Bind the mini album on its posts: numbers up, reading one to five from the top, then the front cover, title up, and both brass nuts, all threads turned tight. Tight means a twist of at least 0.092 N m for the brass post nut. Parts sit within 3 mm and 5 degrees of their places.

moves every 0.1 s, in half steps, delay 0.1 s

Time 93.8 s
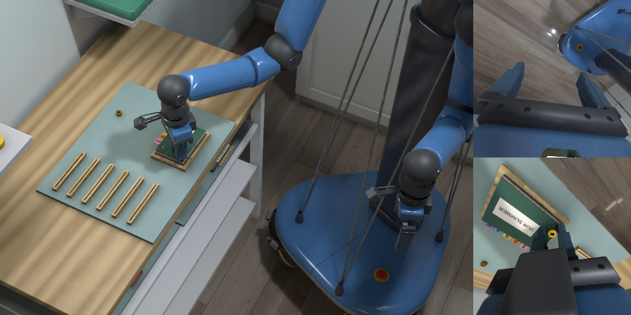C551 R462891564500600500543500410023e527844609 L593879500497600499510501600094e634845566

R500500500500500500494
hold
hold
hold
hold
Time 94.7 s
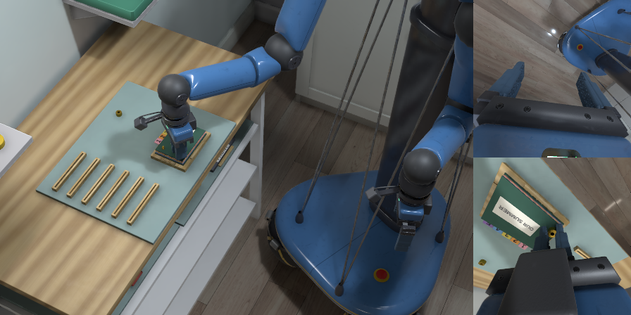C551 R462891564500600500543500410015e527844609 L593879500497600499510501600094e634845566

R500500500500544500495
R500500500500584500504
R500500500500602500500
R502500501500604500500
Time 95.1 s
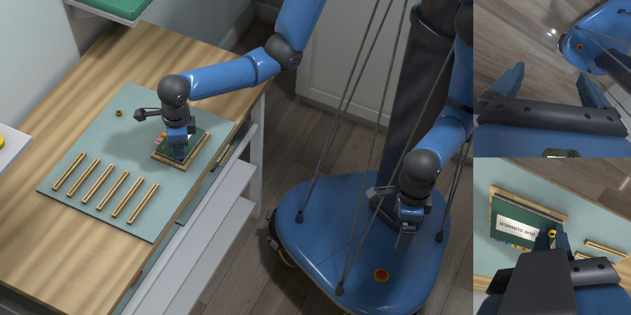C551 R462891564500600500502500400015e527844609 L593879500497600499510501600094e634845566

R502500501500604500500
R500500500500606500500
R500500500500606500500
R500500500500604500500
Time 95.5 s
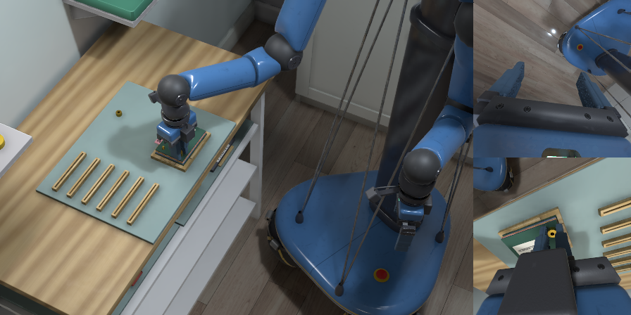C551 R462891564500600500430500428015e527844609 L593879500497600499510501600094e634845566

R500500500500606500500
R500500500500606500500
R500500500500604500500
R500500500500606500500
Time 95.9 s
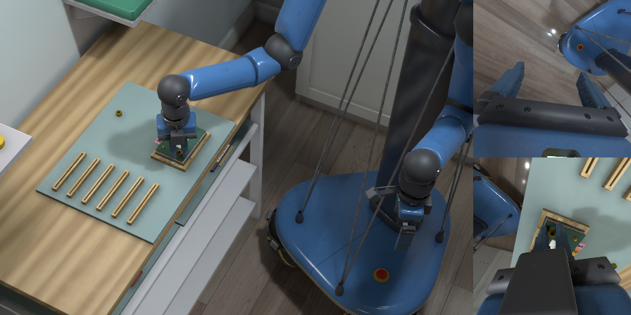C551 R462891564500600500400500500015e527844609 L593879500497600499510501600094e634845566

R500500500500606500500
R500500500500604500500
R500500500500604500500
R500500500500606500500
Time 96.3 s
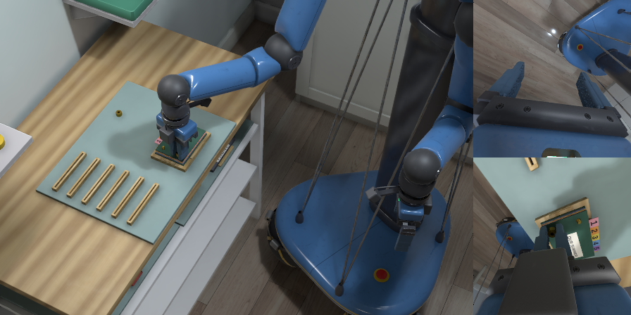C551 R462891564500600500430500571015e527844609 L593879500497600499510501600094e634845566

R500500500500606500500
R500500500500606500500
R500500500500606500500
R500500500500604500500
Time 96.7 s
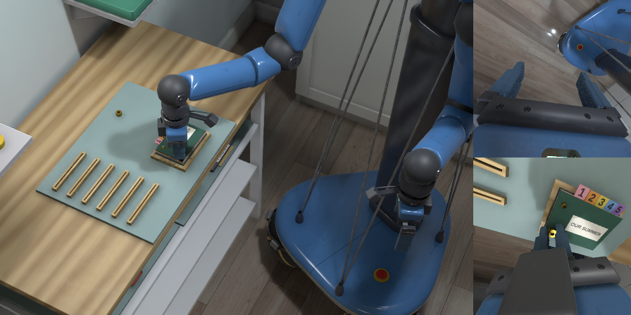C551 R462891564500600500502500600015e527844609 L593879500497600499510501600094e634845566

R500500500500604500500
R500500500500606500500
R500500500500606500500
R499500502500606500500
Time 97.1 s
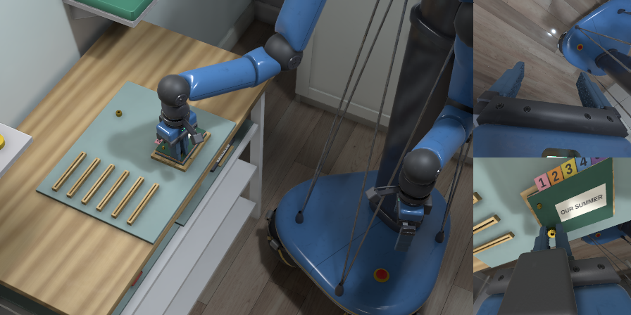C551 R462891564500600500573500569015e527844609 L593879500497600499510501600094e634845566

R499500502500606500500
R500500500500606500500
R502500501500604500500
R502500501500604500500
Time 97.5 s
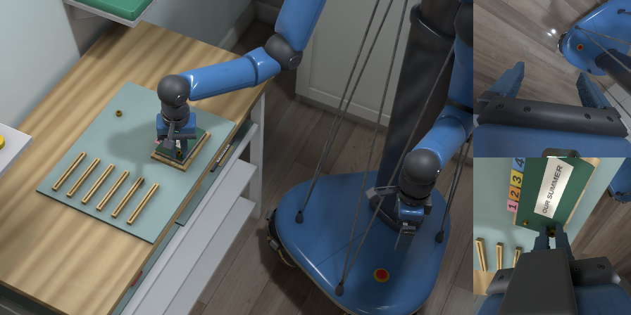C551 R462891564500600500600500496015e527844609 L593879500497600499510501600094e634845566

R500500500500606500500
R500500500500598500510
R500500500500560500507
R500500500500522500500
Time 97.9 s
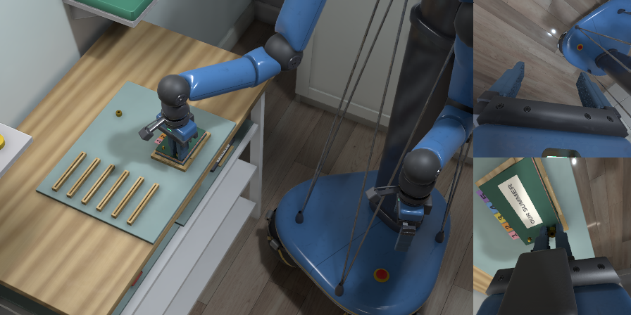C551 R462891564500600500572500431015e527844609 L593879500497600499510501600094e634845566

hold
hold
hold
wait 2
R500498500500456500500
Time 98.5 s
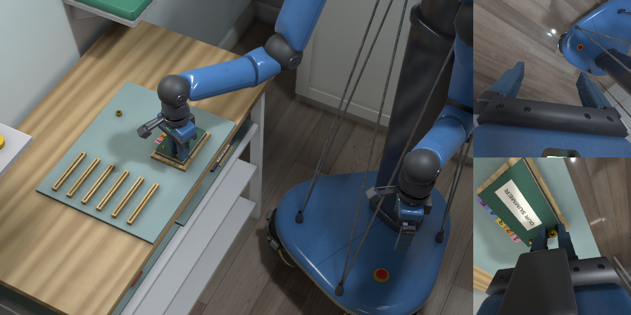C551 R462891564500600500569500427022e527844609 L593879500497600499510501600094e634845566

R500498500500412500500
R500500500500396500500
R500500500500396500500
R500500500500394500500
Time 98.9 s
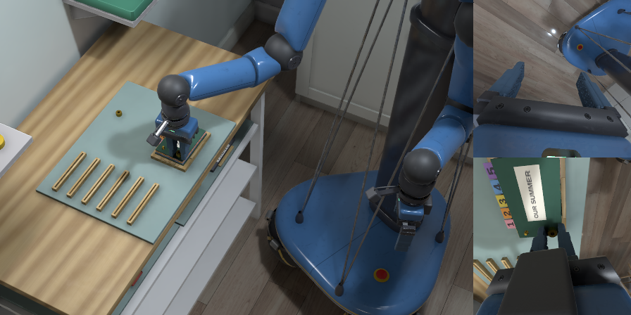C551 R462891564500600500596500471022e527844609 L593879500497600499510501600094e634845566

R500498500500394500500
R502500501500394500500
R500500500500394500500
R500500500500396500500
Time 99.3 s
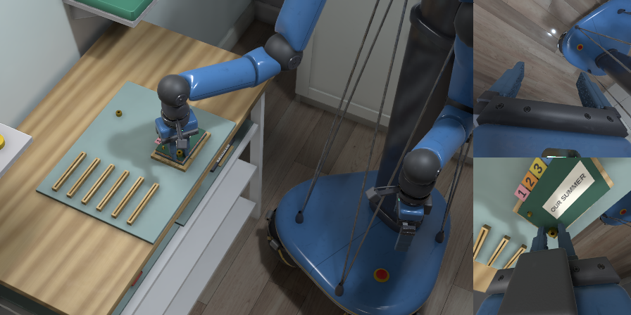C551 R462891564500600500587500549022e527844609 L593879500497600499510501600094e634845566

R500498500500396500500
R500498500500396500500
R500500500500394500500
R500500500500394500500
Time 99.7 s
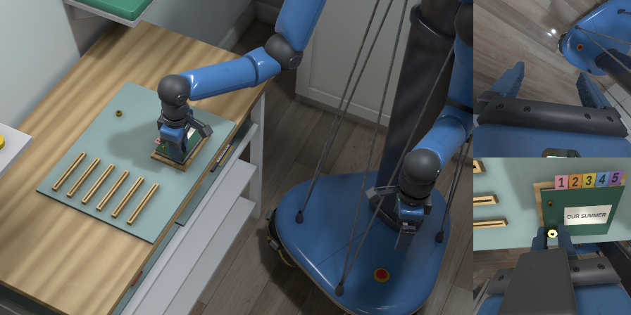C551 R462891564500600500526500596022e527844609 L593879500497600499510501600094e634845566

R502500501500396500500
R500500500500396500500
R500500500500396500500
R500498500500394500500
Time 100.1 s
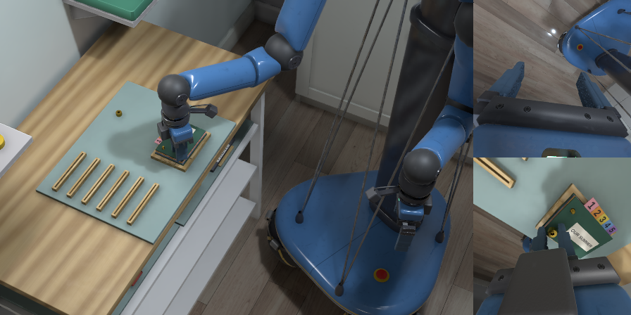C551 R462891564500600500450500586022e527844609 L593879500497600499510501600094e634845566

R500498500502394501500
R500498500502396501500
R500500500500396500500
R500500500500394500500
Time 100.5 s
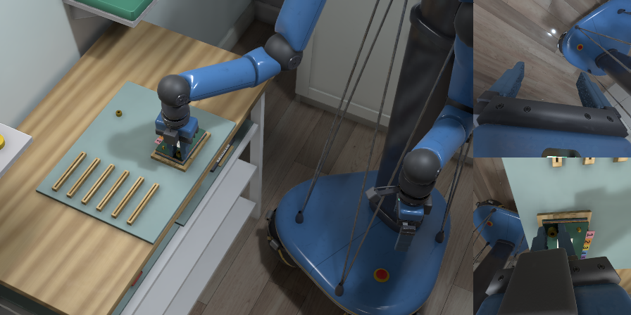C551 R462891564500600500403500525022e527844609 L593879500497600499510501600094e634845566

R500500500500394500500
R502500501500396500500
R502500501500396500500
R500498500500394500500
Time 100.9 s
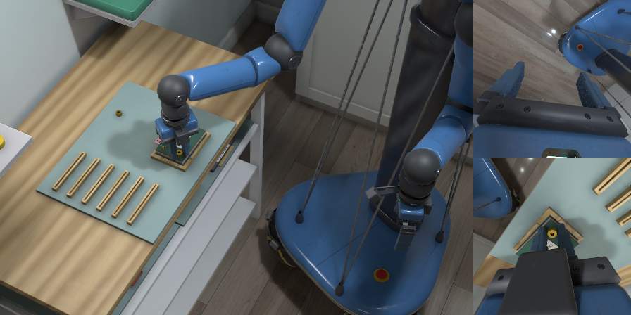C551 R462891564500600500415500448022e527844609 L593879500497600499510501600094e634845566

R500498500500394500500
R500500500500396500500
R500500500500394500500
R500500500500394500500
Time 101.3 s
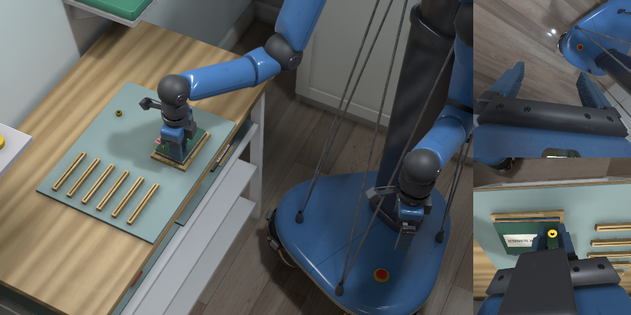C551 R462891564500600500478500403022e527844609 L593879500497600499510501600094e634845566

R500498500500402500500
R500498500500440500500
R500500500500480500500
hold
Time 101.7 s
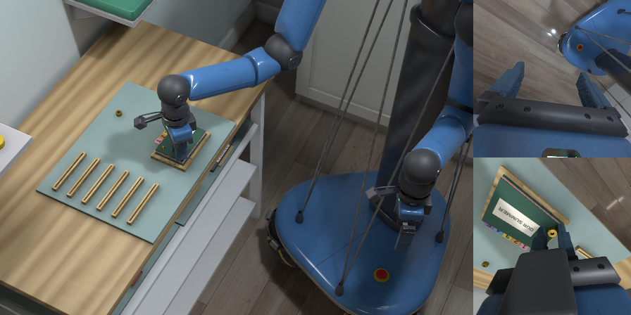C551 R462891564500600500542500409022e527844609 L593879500497600499510501600094e634845566

R500500500500500500494
hold
hold
hold
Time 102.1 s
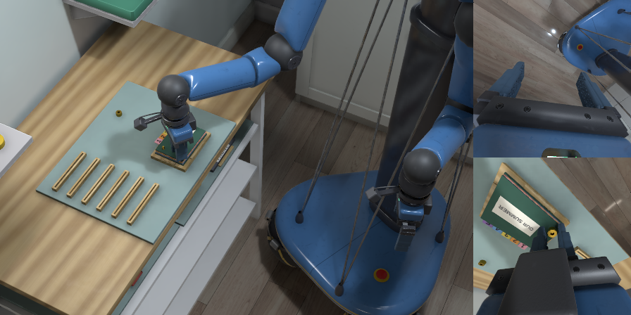C551 R462891564500600500543500410017e527844609 L593879500497600499510501600094e634845566

R500498500500500500494
hold
R500500500500508500500
R500500500500544500500
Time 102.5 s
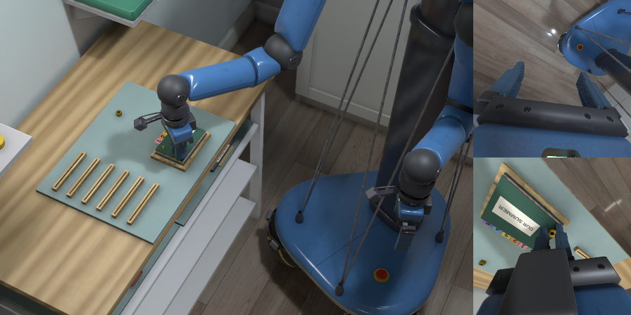C551 R462891564500600500543500410015e527844609 L593879500497600499510501600094e634845566

R502500501500584500495
R502500501500602500504
R500500500500604500500
R500500500500604500500
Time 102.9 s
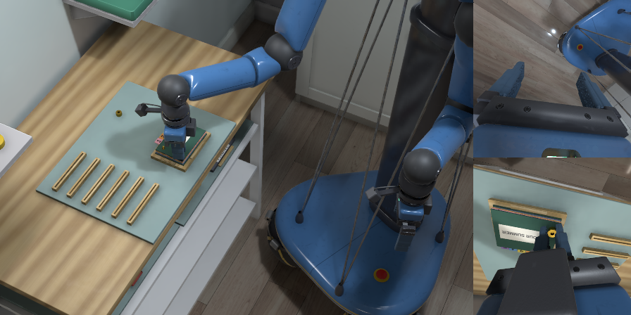C551 R462891564500600500483500402015e527844609 L593879500497600499510501600094e634845566

R500500500500606500500
R500500500500606500500
R500500500500604500500
R500500500500604500500
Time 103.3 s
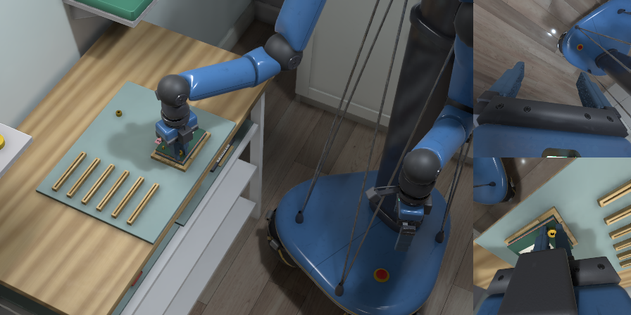C551 R462891564500600500423500436015e527844609 L593879500497600499510501600094e634845566

R500500500500606500500
R500500500500606500500
R500500500500606500500
R500500500500606500500
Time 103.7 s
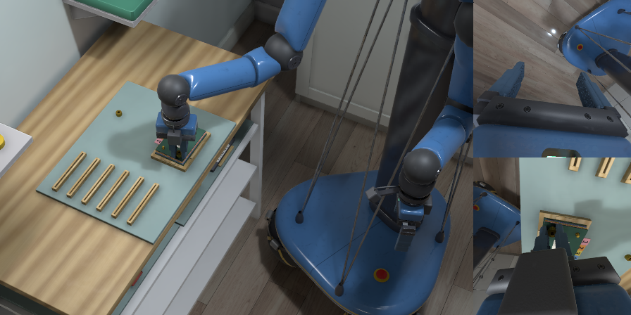C551 R462891564500600500402500519015e527844609 L593879500497600499510501600094e634845566

R500500500500604500500
R500500500500604500500
R500500500500606500500
R500500500500606500500
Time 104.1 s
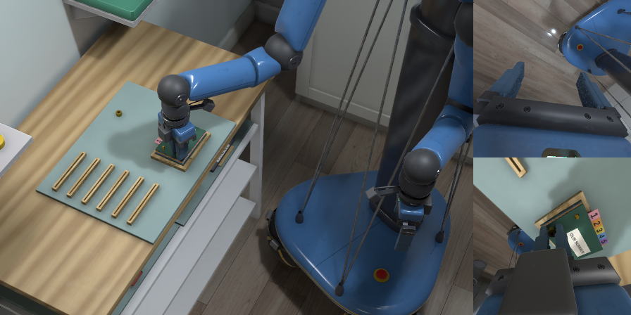C551 R462891564500600500445500584015e527844609 L593879500497600499510501600094e634845566

R500500500500606500500
R500500500500604500500
R500500500500604500500
R500500500500604500500
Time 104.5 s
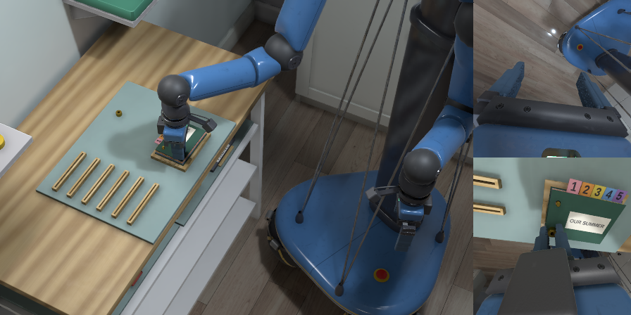C551 R462891564500600500522500598015e527844609 L593879500497600499510501600094e634845566

R499500502500606500500
R499500502500606500500
R500500500500606500500
R502500501500606500500
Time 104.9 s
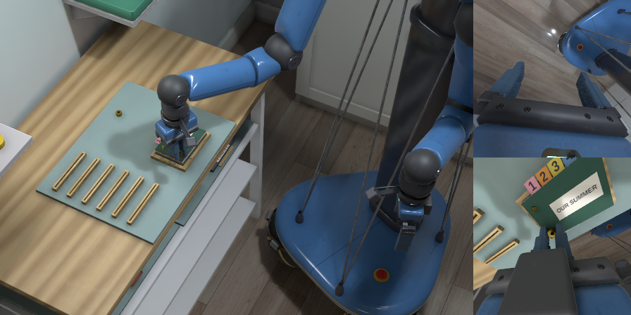C551 R462891564500600500585500553015e527844609 L593879500497600499510501600094e634845566

R502500501500604500500
R500500500500604500500
R500500500500606500500
R500500500500606500500
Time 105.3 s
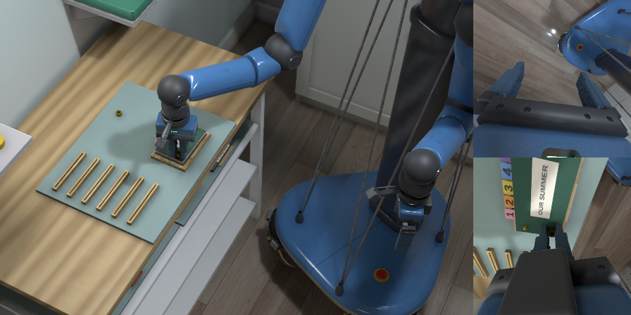C551 R462891564500600500597500476015e527844609 L593879500497600499510501600094e634845566

R500500500500598500510
R500500500500560500508
R500500500500522500500
hold
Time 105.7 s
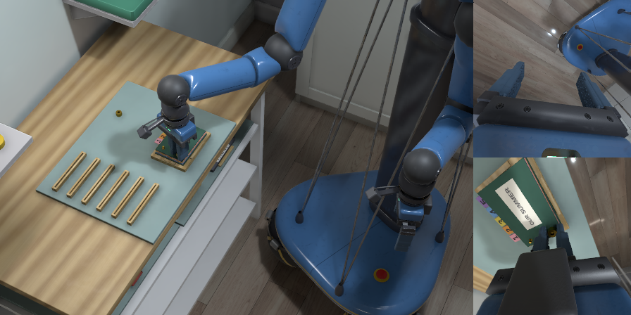C551 R462891564500600500569500428024e527844609 L593879500497600499510501600094e634845566

hold
hold
R500498500500454500500
R502498501500410500500
R500500500500396500500
